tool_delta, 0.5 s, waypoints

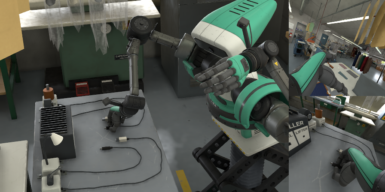R -172 1078 1538, -35 93 -9, -26 0 96, 3, tips 17 33 107, 19 58 109, 6 43 74, -10 40 66, -21 39 60. L 128 574 1035, -93 34 -15, 0 41 91, 96, tips 15 12 123, 21 -106 124, 4 -106 125, -13 -107 122, -28 -104 102. Base. Camera 1076, -2 51 86, 100 3 0

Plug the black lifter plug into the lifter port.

R504500493500500500497t501509495i502492495m500500494r500500495l501501496 L500500500 B500500500
